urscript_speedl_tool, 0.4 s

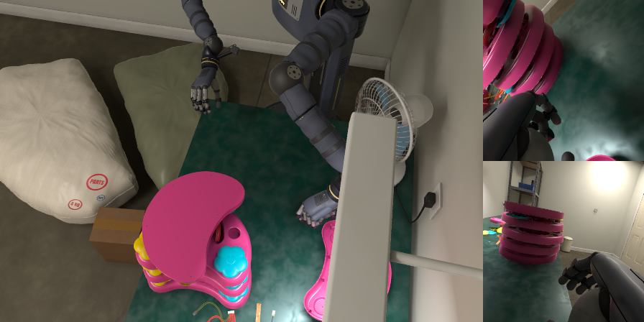R -130 1153 969, 20 77 -61, -50 -45 -74, 50, tips 15 14 124, 21 79 126, 4 79 125, -13 80 122, -28 82 110. L 193 1191 555, 13 98 -18, 99 -11 13, 25, tips 16 -20 107, 16 -74 108, 6 -44 75, -10 -40 66, -22 -39 60. Camera 1303, -2 84 54, 100 3 0

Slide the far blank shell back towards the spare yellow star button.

halt
